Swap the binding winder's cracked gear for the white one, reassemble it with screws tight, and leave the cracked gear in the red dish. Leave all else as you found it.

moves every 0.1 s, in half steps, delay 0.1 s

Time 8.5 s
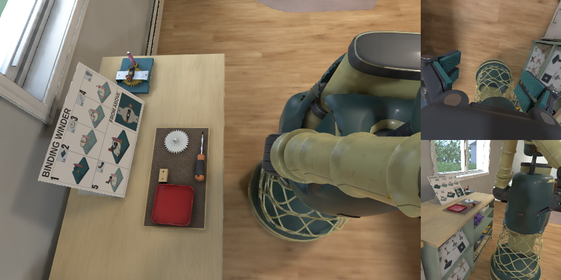C568 R622679185500600501402500519112e560555262

B500500423
B500500421
B500500419
R500500500 B500500417
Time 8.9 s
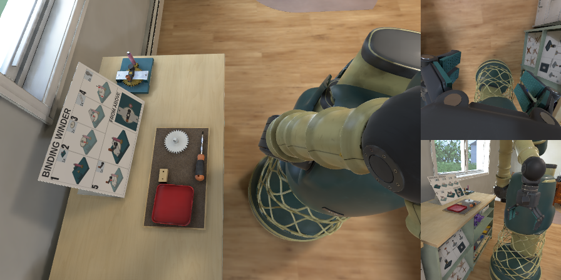C568 R590679184501600501409500542112e548555273

B500500416
B500500416
B500500416
B500500416
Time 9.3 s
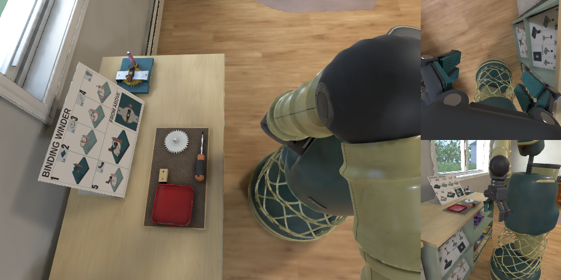C568 R556679190501600500423500564112e538555288

B500500416
B500500418
B500500420
B500500421
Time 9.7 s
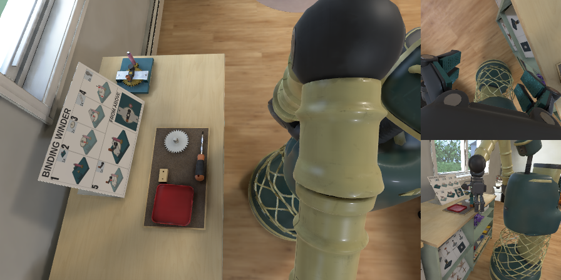C568 R525679205501600500442500581112e532555304

B500500423
B500500426
B500500429
B500500432
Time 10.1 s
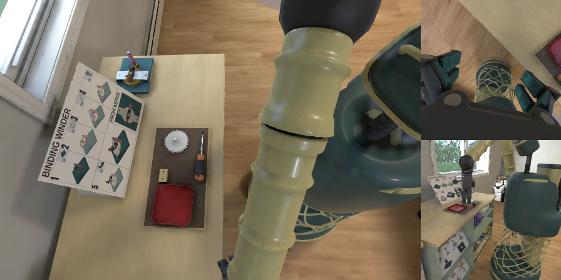C568 R501679226501600500462500593112e531555320

B500500436
B500500441
B500500445
R501500499 B500500449
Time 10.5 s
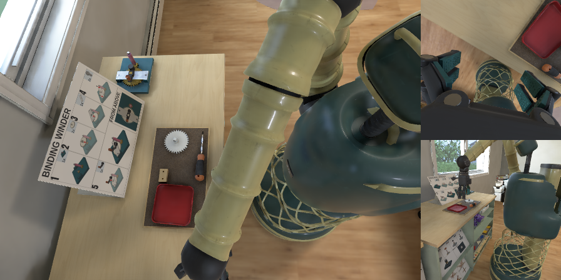C568 R485679246501600500481500598112e533555334

B500500454
B500500459
B500500464
B500500470
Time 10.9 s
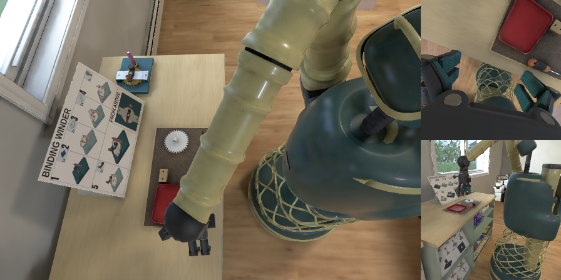C568 R477679262501600500494500600112e536555343

B500500476
R500500497 B500500482
B500500487
B500500493
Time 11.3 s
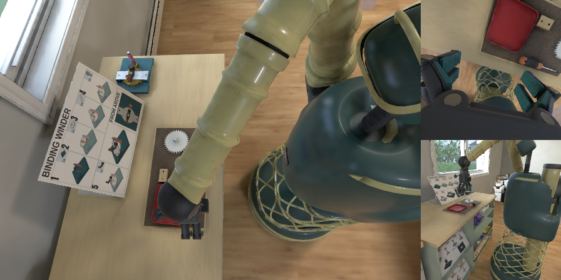C568 R473679271501600500501500600112e538555348

hold
hold
R499500514500498500460e485500525
R499500531500494500460e472500553
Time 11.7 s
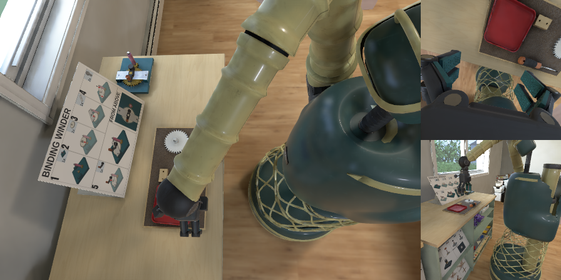C568 R473679272501600500502500600112e539555348

R495500559500490500460e479498569
R491500585500486500460e491494579
R489498609500482500467e496494596
R482498625500476500500e497498612
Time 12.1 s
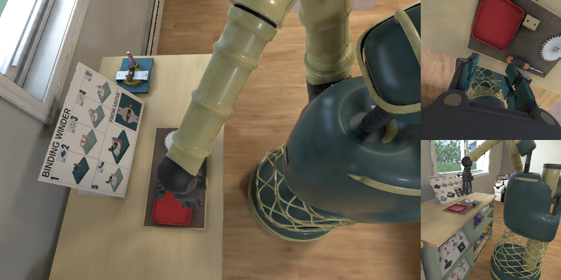C568 R471679287500600500493500600049e535555363

R476500631501470499500e492506619
R472500629501466499500e489514621
R467500626503464500500e489520621
R462500624503462500500
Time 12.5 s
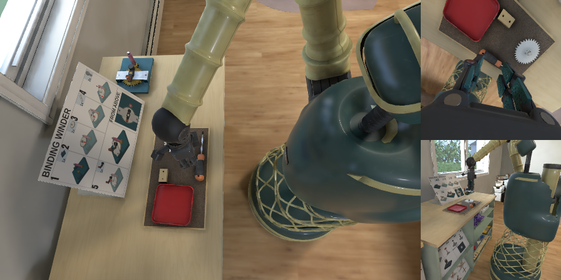C568 R467679312501600499473501596040e533556389

R457498621501460501500
R453498620503460500500
R449500618503460500500e490546607
R444500614503460500500e489552603
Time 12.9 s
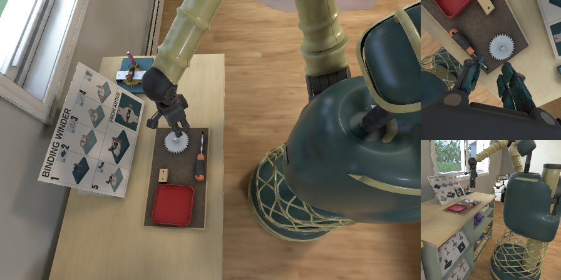C568 R456679342501600499443501582040e531563415

R437500612501460501500e489552592
R433498608501460501500e488554582
R429498606503460500500e486554573
R425500605503460500500e482554563
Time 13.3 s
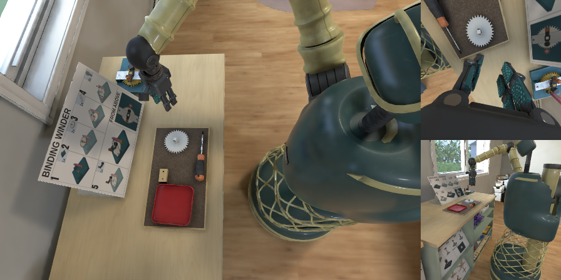C568 R444679364500600499423501564040e529576437

R421498600501460501500e478554553
R417498599503460503500e476552544
R411498596504462502500e468550533
R406500592503464500500e463542515
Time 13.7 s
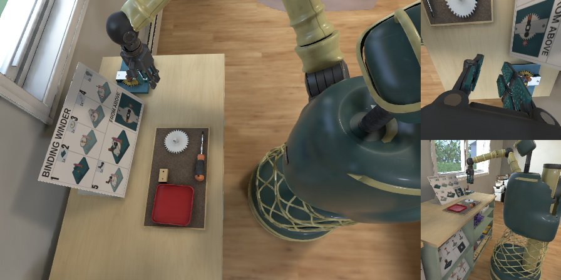C568 R425679389500600499406501534040e524588451

R400510589501468501500e457534501
R402522585501474501500e451538497
R409536573501480501500e446544498
R421546559501484501500e449544495
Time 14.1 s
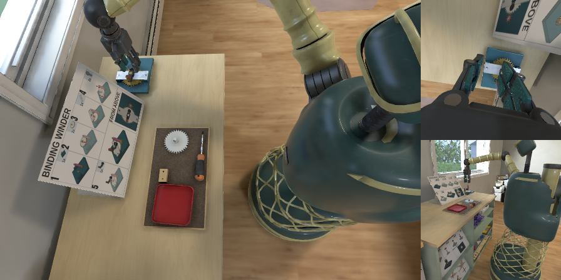C568 R407682406501600499401501514040e514598453

R445538540503488503500e462532494
R465524521503492503500
R483508505
hold
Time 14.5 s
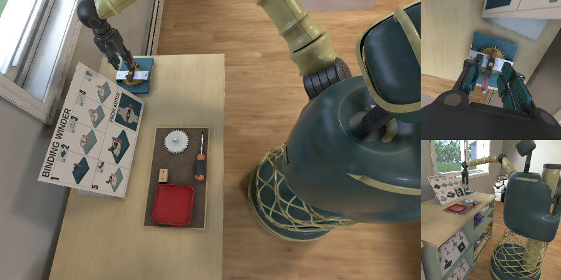C568 R394690416501600500400501504040e506606452

R499498499
hold
hold
hold
R501506499
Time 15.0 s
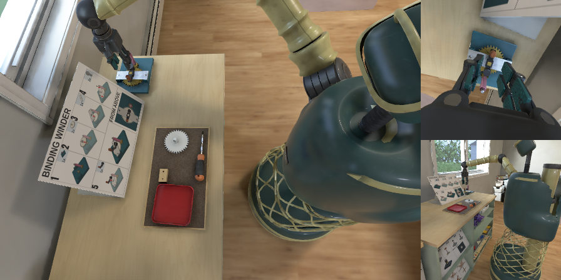C568 R393690416500600500400500504040e505606452

R501514501500502500500
R500528503
R501540501
R500554500
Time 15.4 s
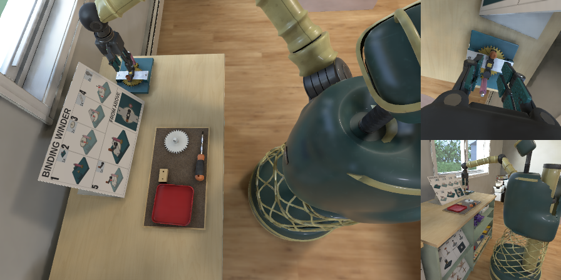C568 R393695417500600500400500505040e505606452

R500558500e488524508
R499554499
R501546499
R500530497
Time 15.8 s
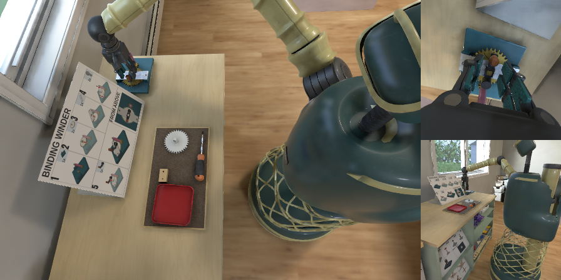C568 R393707417500600500400500505040e502611453

R501516499
R500508500
R500502500
R500498497
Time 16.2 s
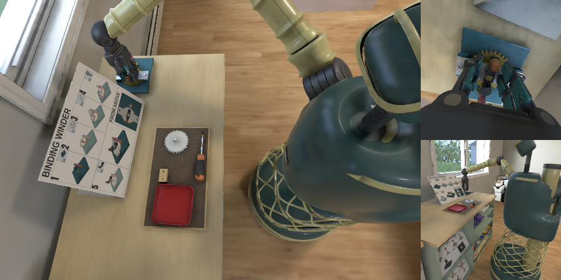C568 R393711417500600500400500505040e501612453

R500498497500500500460
hold
hold
R501498501
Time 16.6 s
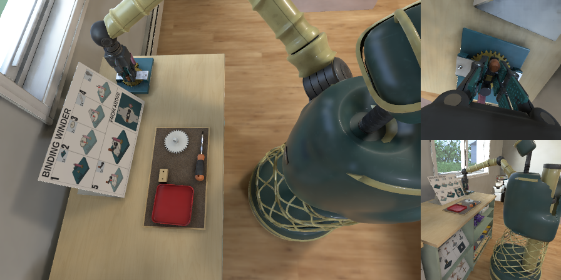C568 R393711416500600500400500505021e501612453

hold
hold
hold
R501482499
R499464499
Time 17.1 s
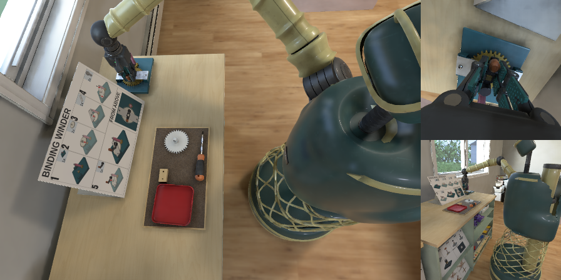C568 R393711417500600500400500505021e501612453

R490456498
R476458500
R450474502e468512478
R423492503
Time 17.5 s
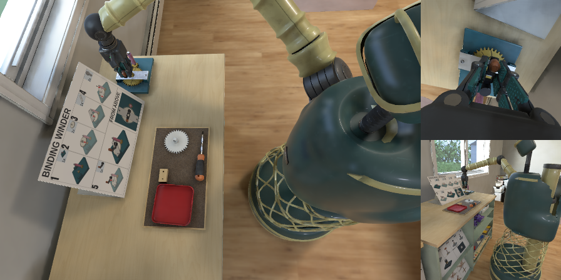C568 R392704417500600500400500505021e501610451

R404504502
R398504502
R418510502
R445520502
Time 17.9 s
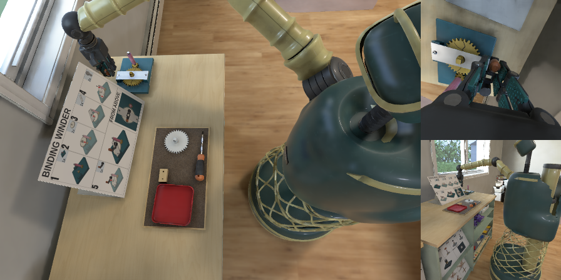C568 R371702418501600500400501505021e486618440

R470532500e476534489
R487544498e487528501
R497556500
R499558499
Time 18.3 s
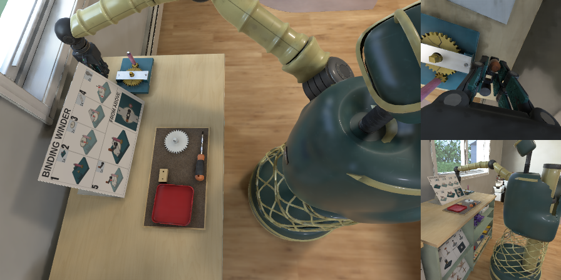C568 R363709418501600500400501505021e480625435

R501552499
R501540499
R501526501
R501516501
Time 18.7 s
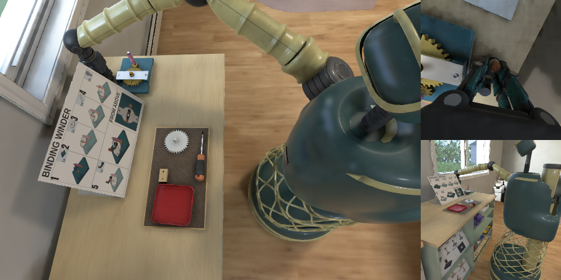C568 R363720418500600500400500505021e478629436

hold
R501500499
hold
hold
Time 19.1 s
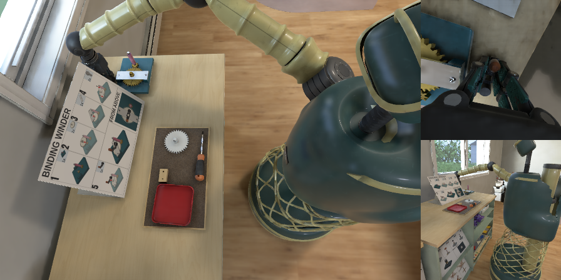C568 R363723418500600500400500505021e478630436

hold
hold
hold
R500498497
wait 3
R501498499500500500518
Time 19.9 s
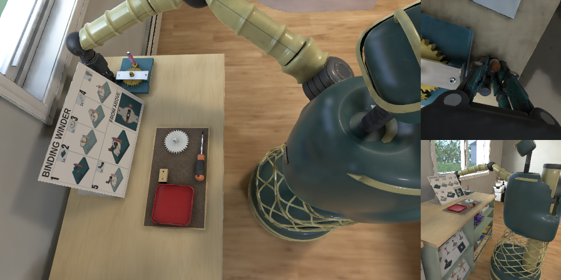C568 R363722418500600500400500505021e477630436

hold
R500498497
hold
R500500500
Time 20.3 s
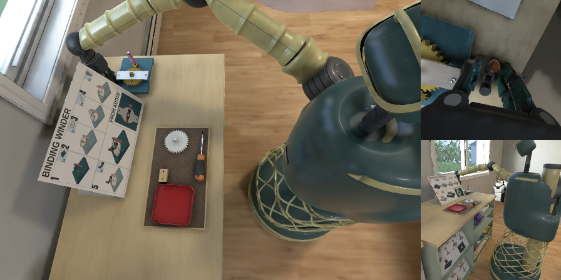C568 R363722418500600500400500505039e478630436

hold
hold
hold
R501482499
R501462499
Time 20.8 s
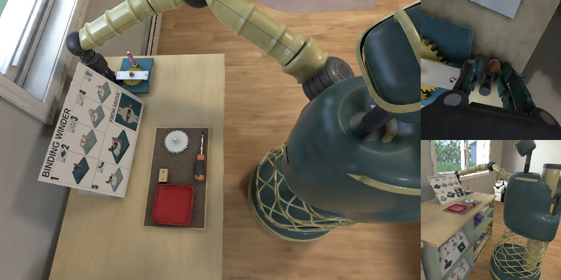C568 R363722418500600500400500505040e477630436

R501432499e513476502
R501410499500500500510e516468499
R506408500e517464498
R517424501
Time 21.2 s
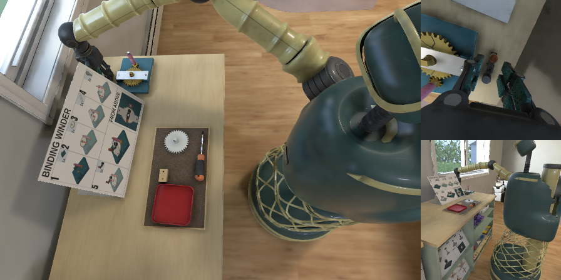C568 R363709418500600500400500505042e480625436

R542452505504500499500
R572478504507500499500
R606492503510500499500e576442553
R632496501513500499500e592438559
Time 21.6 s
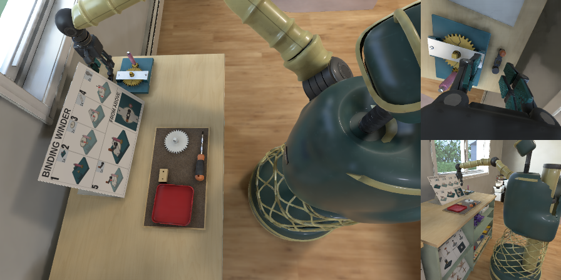C568 R372698419500600503400500505050e488615440

R642498497517500498500e594436546
R643498490520500498500e587436529
R637500483524500497500e575436510
R631500477526500495500e563438494
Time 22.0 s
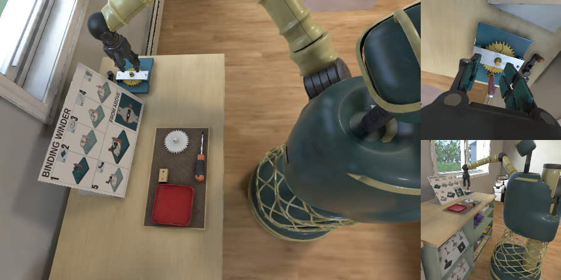C568 R398697418499599513400499505050e509600450

R622500469526500495500e549440476
R615498462528502495500e535440462
R608498455528502495500e522440447
R600498446527500497500e511442433
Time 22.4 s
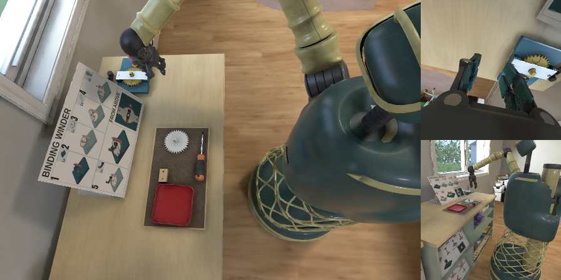C568 R426697413500595532400499504050e521587447

R590500439527500497500e500446418
R583498431528500495500e488450405
R575498422528500495500e479454392
R569498415527502497500e472460381
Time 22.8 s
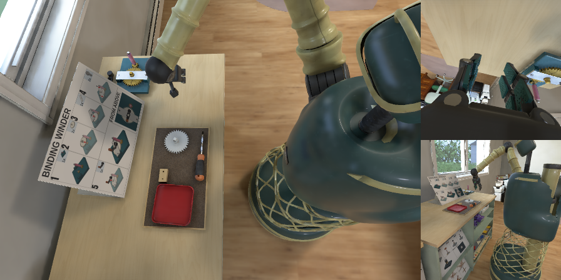C568 R450697399501584554400499504050e523575430

R560500406527502497500e466468368
R554500399527500497500e463476357
R547500391527500497500e462486350
R539500385527500497500e464496343
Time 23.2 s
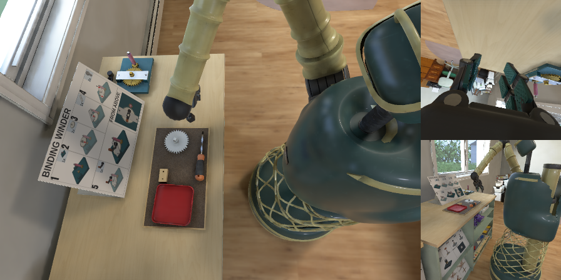C568 R464697379502571570400499503050e516567401

R532500378526502498500e465508339
R525500371526502498500e471518339
R517500362523500498500e475528343
R510502355520500498500e479538351
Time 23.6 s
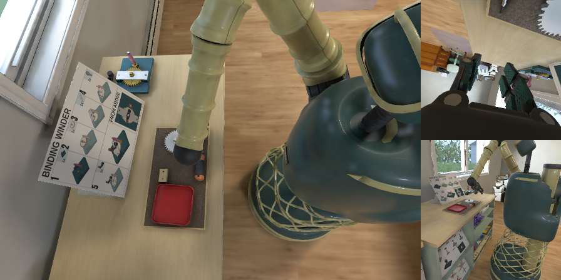C568 R471696357502558582400499504050e510567367

R502502354517500498500e483544366
R498504363514500498500e458558411
R496510387510502499500e441564448
R493522419507502499500e436564472
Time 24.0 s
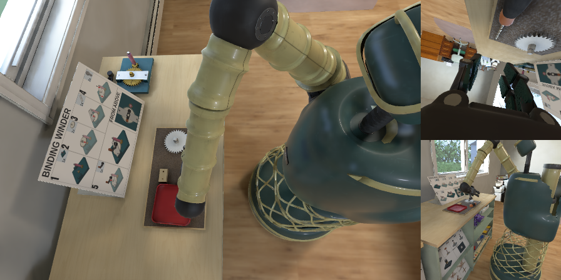C568 R472696323502544590400500503050e504577340

R496536452e448556480
R498546477e467542479
R499540493e481528482
R500528497e489518488
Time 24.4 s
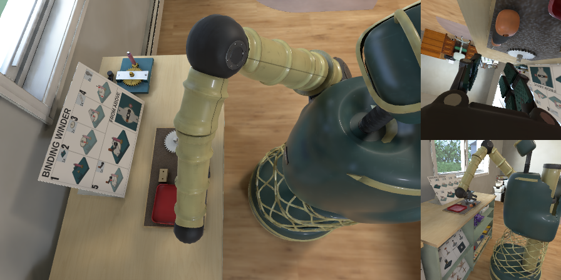C568 R471703311503541591400500504049e494588334

Re495508494
R500504500
hold
hold
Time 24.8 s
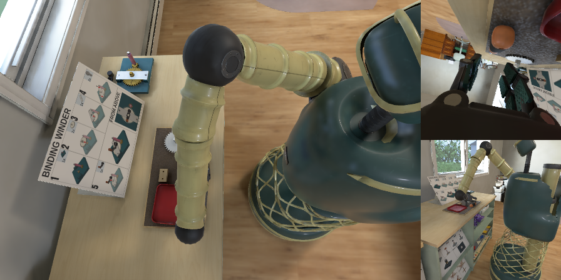C568 R471706311503541591400500504050e492591333

R500508500
R501518499e487516495
R501534499e467536506
R500544500e453550514
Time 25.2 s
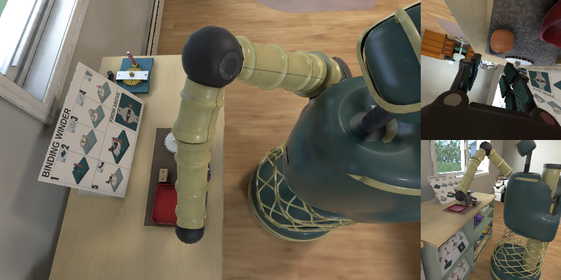C568 R472709311503541591400500504050e491592332

R499540501e463542507
R500526500500502500500e482524498
hold
R500502500500500500500
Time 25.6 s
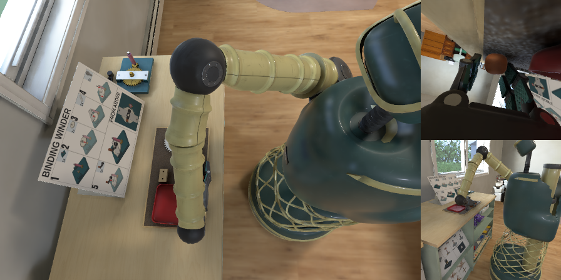C568 R471716311504540591400500504050e484600334

R500500500500500500460
R500500500500500500460
R500500500500500500460
hold
hold
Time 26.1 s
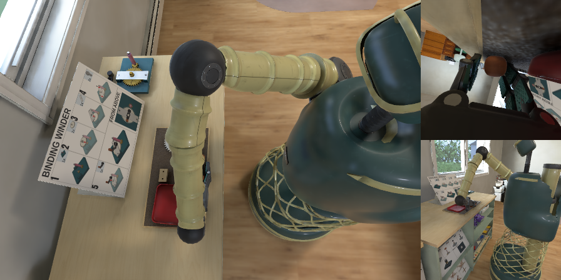C568 R472717311504540591400500505050e484600334

hold
R500500500500500500460
R500500500500500500467
hold
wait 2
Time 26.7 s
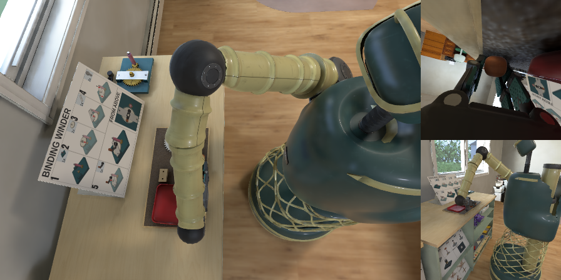C568 R472717311504540591400500505033e484600334

hold
hold
R499500501
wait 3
R500484500
R500462500
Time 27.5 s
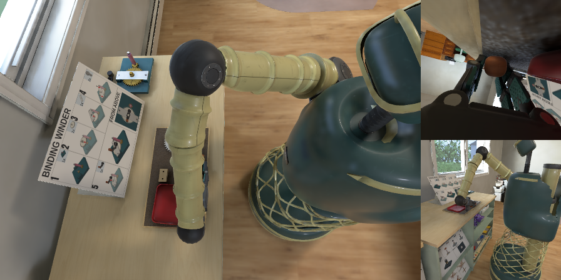C568 R471717311504540591400500505033e484600334

R501434501e523460525
R497418503500502500500e526454534
R477428508497514500500e514468542
R450448516494530500500
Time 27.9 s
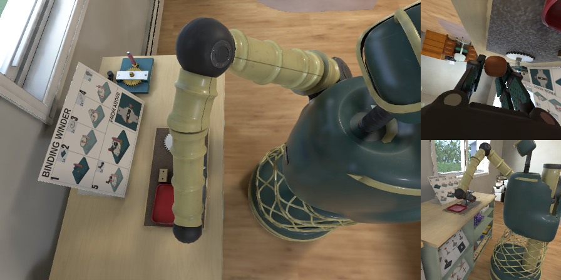C568 R471704311504541591400500505033e488592339

R414466539489550502500e496492539
R386470562484568506500e485498555
R375464588478578512500e469508602
R372462618477582516500e469512637
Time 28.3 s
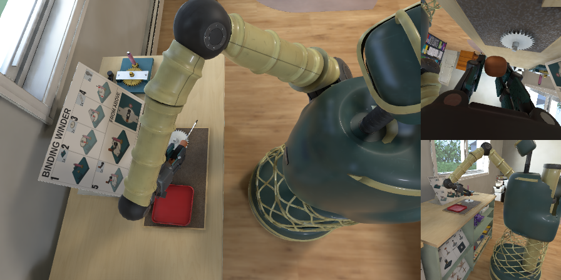C568 R450694321541551576412500548033e487590350

R382458644478584523500e487504654
R398456654480584529500e506496660
R418454662485582533500e529486658
R437458667489584535500e551478652
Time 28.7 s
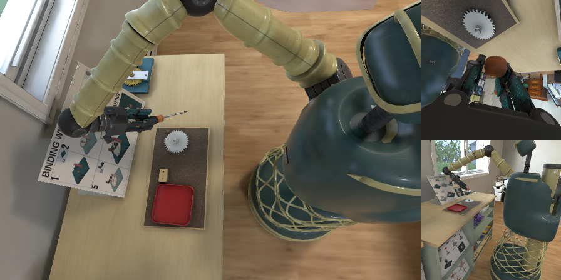C568 R425685353565570529459500591033e483592383

R460458660496584537500e569468640
R477460649501584537500
R492462636507584537500
R504464622513584534500
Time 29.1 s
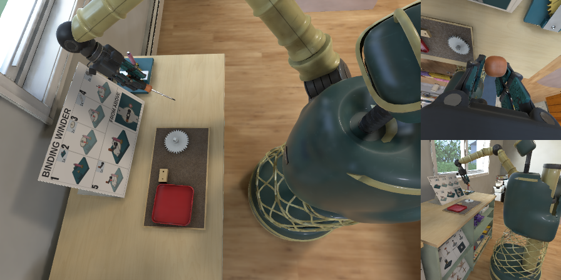C568 R417676388548587489523500597033e497585413

R512466601519584532500
R517468583523584528500e603434506
R516470564527584524500e588434468
R512474549532584520500
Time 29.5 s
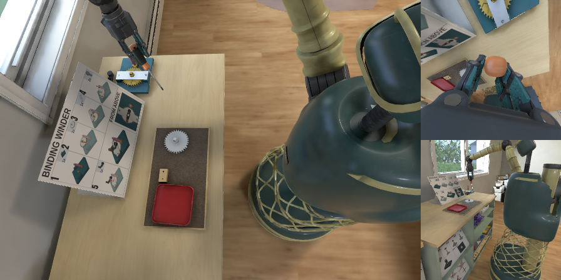C568 R419670409516597481578500563033e521572423

R503480533535584514500
R492482518537584507500
R478486509537582501500e464480340
R466490504535578497500
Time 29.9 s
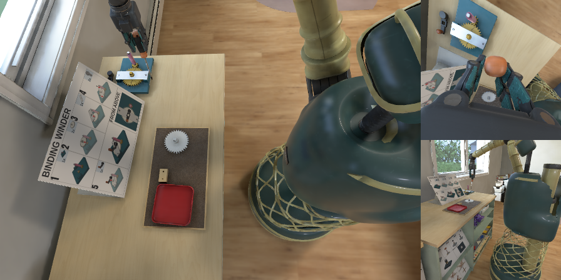C568 R419665417500600502600500502033e529560400

R457494501531580493500
R449498495527582488500
R448502496523578487500e398568422
R453508502518570487500e408568468
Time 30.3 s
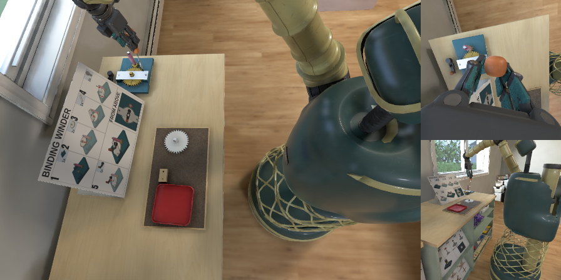C568 R409664417514597520583499444033e512566370

R467520506512552489500e427560489
R479534503507532493500e446546495
R489536500503516497500
R497526500
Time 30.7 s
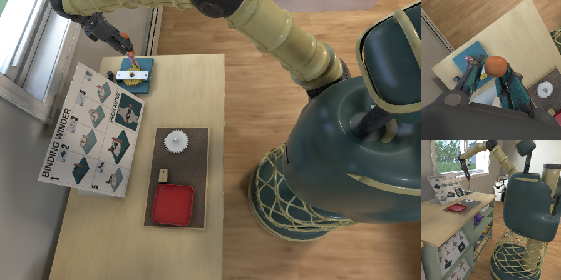C568 R403668419527594520559500420033e496579366

R501514499
hold
R500500500
R501498501
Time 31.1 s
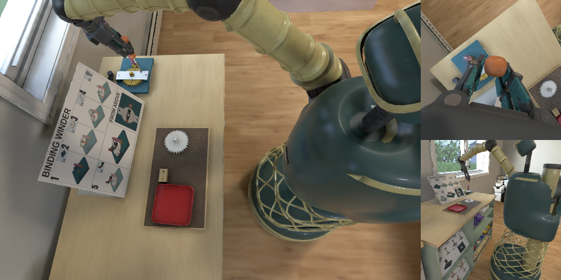C568 R402672418528594520558500418033e494580366

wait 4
R501498499
hold
hold
R512502492
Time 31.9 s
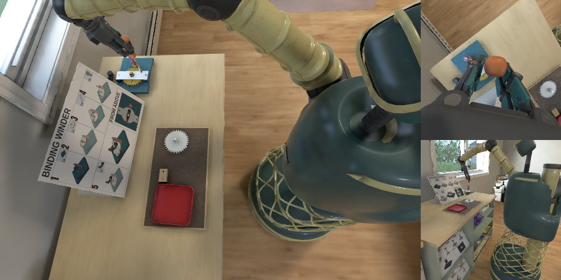C568 R402672419527594520558500418033e494580366

R522504488501500499500
R519504491
R507506499
R503510503
